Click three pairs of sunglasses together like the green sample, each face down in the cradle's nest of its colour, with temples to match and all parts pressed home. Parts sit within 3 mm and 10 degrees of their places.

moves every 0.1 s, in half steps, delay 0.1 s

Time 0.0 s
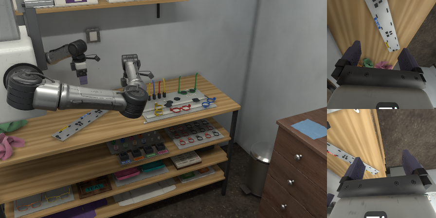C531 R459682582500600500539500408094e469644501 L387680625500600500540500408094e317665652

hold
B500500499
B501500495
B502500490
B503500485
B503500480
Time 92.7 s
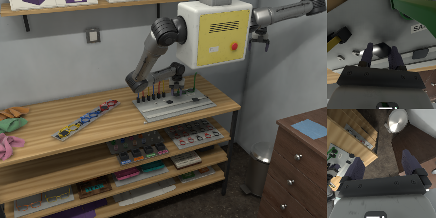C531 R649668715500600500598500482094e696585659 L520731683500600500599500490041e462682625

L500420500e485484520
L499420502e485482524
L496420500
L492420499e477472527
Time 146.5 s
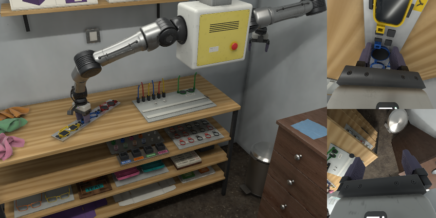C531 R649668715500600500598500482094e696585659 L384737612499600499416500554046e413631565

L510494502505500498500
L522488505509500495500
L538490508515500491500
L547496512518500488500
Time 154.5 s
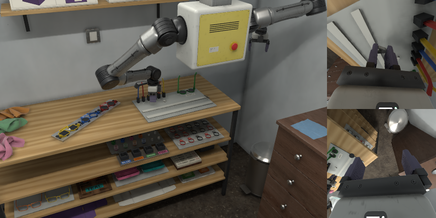C531 R649668715500600500598500482094e696585659 L481728654500600500513500599020e427663598

L431500479500566500500
L432500481500564500500e463444480
L432500481500564500500
L430500481500566500500
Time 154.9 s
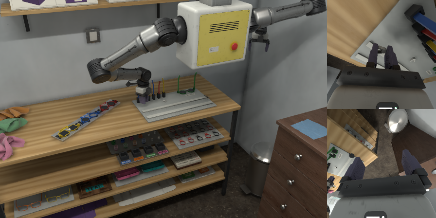C531 R649668715500600500598500482094e696585659 L467728650500600500556500583020e419652593

L431500479500566500500
L431500479500564500500
L433500480500564500500
L432500481500566500500
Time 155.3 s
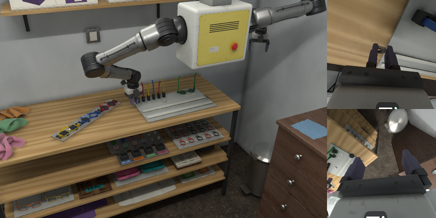C531 R649668715500600500598500482094e696585659 L452728646500600500588500548020e414642587

L433500480500566500500
L430500481499566502500
L431500479499566502500
L432500481500566500500
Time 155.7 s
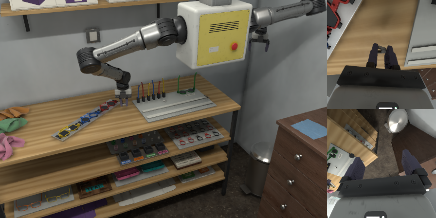C531 R649668715500600500598500482094e696585659 L438728641500600500600500502020e411634582

L429500487500564500500
L428500499500560500500e493476497
L432500521500550500500e494486515
L439500541502536501500
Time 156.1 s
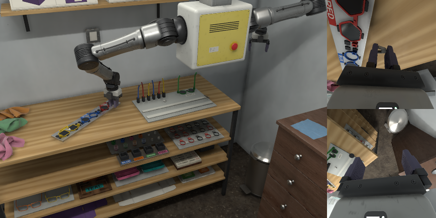C531 R649668715500600500598500482094e696585659 L423728640500600500591500458020e409628579

L452502556500522500500
L465506561
L475510552
L485516535
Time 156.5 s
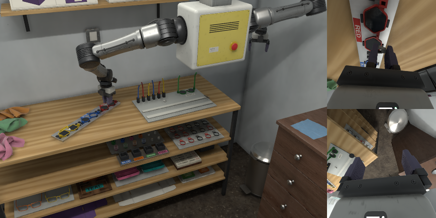C531 R649668715500600500598500482094e696585659 L413729651501600500585499447020e409630587

L494516515
L498514506
hold
hold
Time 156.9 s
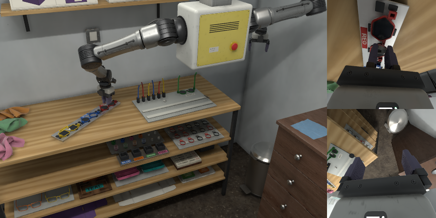C531 R649668715500600500598500482094e696585659 L412732654500600500585500447020e410633592

hold
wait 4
L502508501499498502500
L503516503
L503516503
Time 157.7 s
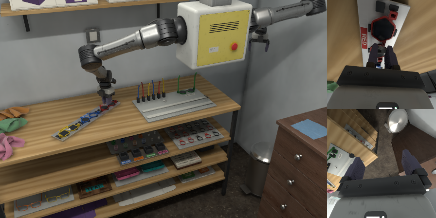C531 R649668715500600500598500482094e696585659 L412733654500600500585500447020e410634592

L501512503500498500500
L498508499
L500508500
L500506500
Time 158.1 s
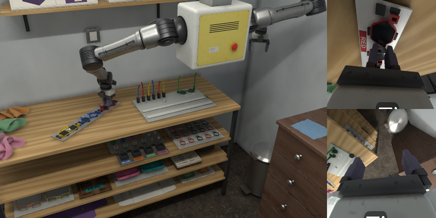C531 R649668715500600500598500482094e696585659 L412735655500600500586500448020e411635593

L500506500
hold
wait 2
L500500500500500500510
L500500500500500500507
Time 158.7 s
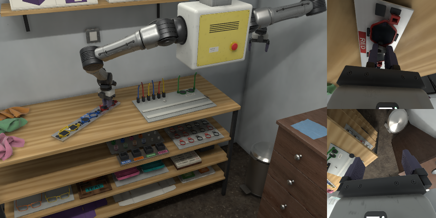C531 R649668715500600500598500482094e696585659 L412736655500600500586500448020e411636594

hold
hold
hold
hold
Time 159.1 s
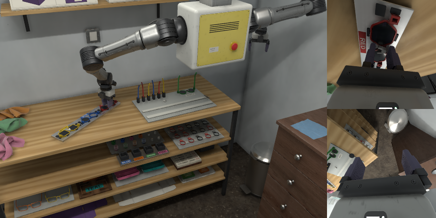C531 R649668715500600500598500482094e696585659 L412736655500600500586500448027e411636594

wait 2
L500496500
L500486500
L495482507
L487488516
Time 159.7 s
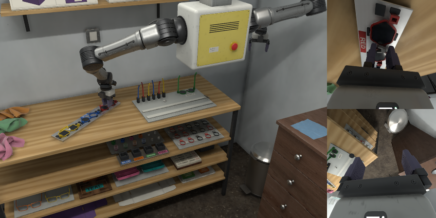C531 R649668715500600500598500482094e696585659 L412735655500600500586500448027e411635593

L484498517
L491508511
L497510503
hold
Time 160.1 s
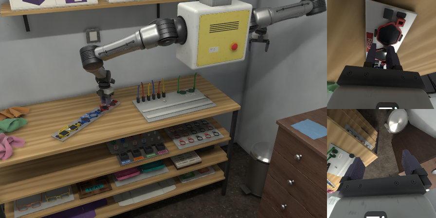C531 R649668715500600500598500482094e696585659 L409734657500600500586500448027e411636595

L500504500
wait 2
L500506500
L500512500
L500516500
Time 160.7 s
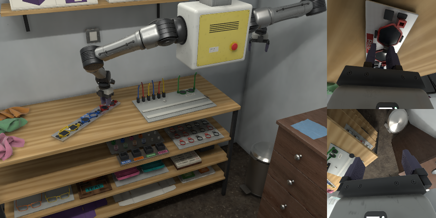C531 R649668715500600500598500482094e696585659 L409735658500600499586500448027e411636595

L500518500502500501500
L500520500
L500518500
L501512498
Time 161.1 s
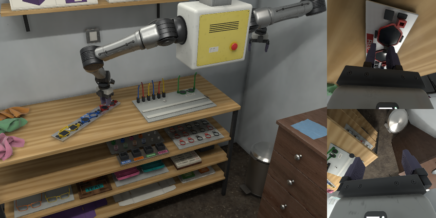C531 R649668715500600500598500482094e696585659 L409735658501600500586499448028e411636595

L500506500
L500504500
hold
hold
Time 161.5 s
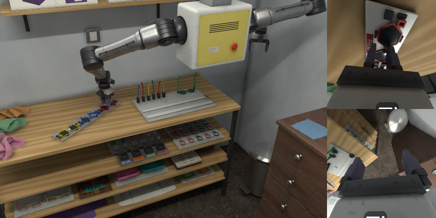C531 R649668715500600500598500482094e696585659 L409735658501600500586499448027e411636595

L500490500
L500476500
L500466500
L500466500e492476492
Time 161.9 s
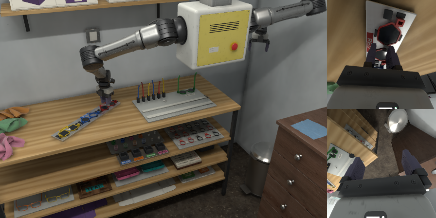C531 R649668715500600500598500482094e696585659 L409733658500600500586500448027e411635594

L500478500
hold
hold
hold
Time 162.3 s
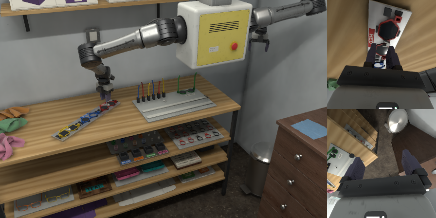C531 R649668715500600500598500482094e696585659 L409728658500600500586500448027e410632593

B500499500
B500492500
L500500500 B500482500
B500477500
B500483500
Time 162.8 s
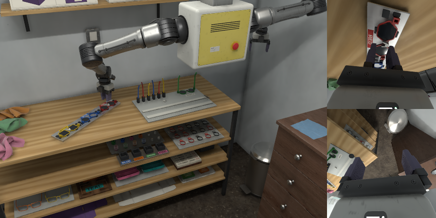C531 R652669716500600500598500482094e699585660 L412728658500600500586500448027e413632594

hold
hold
hold
hold
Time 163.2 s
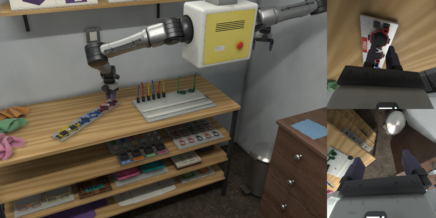C531 R656668718500600500598500482094e703585662 L416728661500600500586500448027e417632596

hold
hold
L501500498500500500523
L512500488
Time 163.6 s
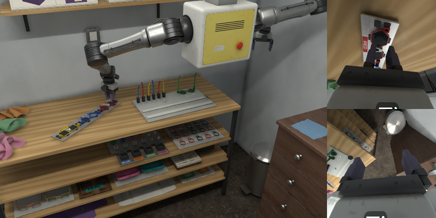C531 R656668718500600500598500482094e703585662 L416728661500600500586500448027e417632596

L525500474499502502500
L542500453
L557498438497504501500
L577498429497504503500
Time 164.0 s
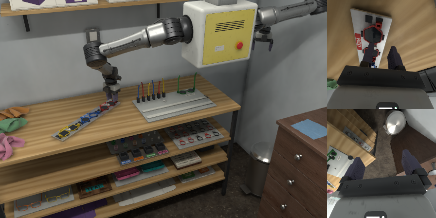C531 R656668718500600500598500482094e703585662 L421728656499600500585501447041e416630592

L592500433497506503500
L607500455496506505500
L615498482494508504500
L621496509494510504500e510538548
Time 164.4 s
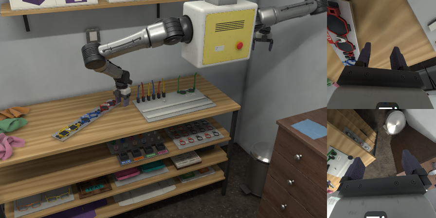C531 R656668718500600500598500482094e703585662 L440728642496600497583502444050e417630585

L622498525493510506500
L620498535493510506500
L620498535493510506500
L619496536493510506500
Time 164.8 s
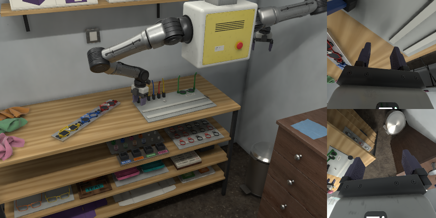C531 R656668718500600500598500482094e703585662 L465727646492599493579502438050e420640598

L619496536493510506500e553560599
L620496541493510506500e563556606
L617496542491510505500
L617496542491510505500
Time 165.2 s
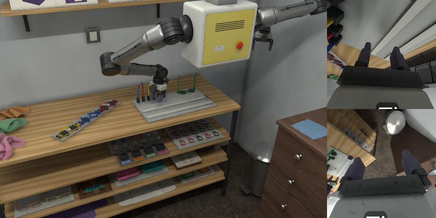C531 R656668718500600500598500482094e703585662 L490726654487599489574503433050e431653618

L617496542491512505500
L617496542491512505500
L616496544491510505500
L616496544491510505500e612522583
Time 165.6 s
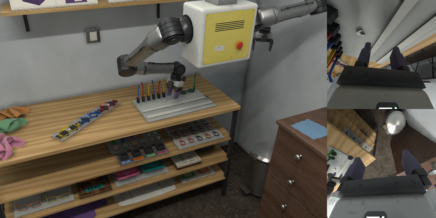C531 R656668718500600500598500482094e703585662 L515725663482597484568501427050e450664638

L615496541491512505500
L607496540493510506500
L594496534494508504500
L568496525495506502500
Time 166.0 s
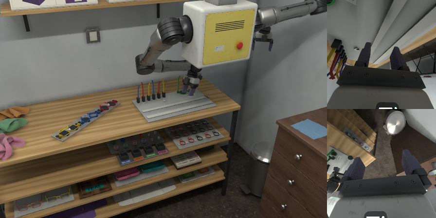C531 R656668719500600500598500482094e703585662 L539724672476595480562499422050e474668654

L543498516497504503500
L521500507497502501500
hold
hold
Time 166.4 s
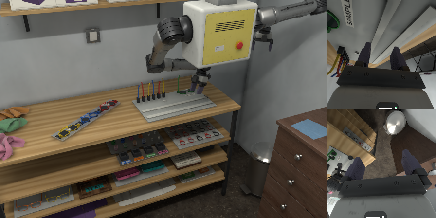C531 R656668718500600500598500482094e703585662 L549724676474594477560497420050e486668658

hold
hold
B500500499
B500500490
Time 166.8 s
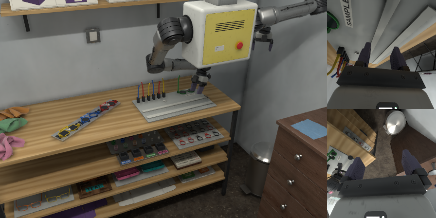C531 R656668718500600500598500482094e703585662 L549724676474594477560497420050e486668658

B500500474
B500500456
B500500443
B500500436
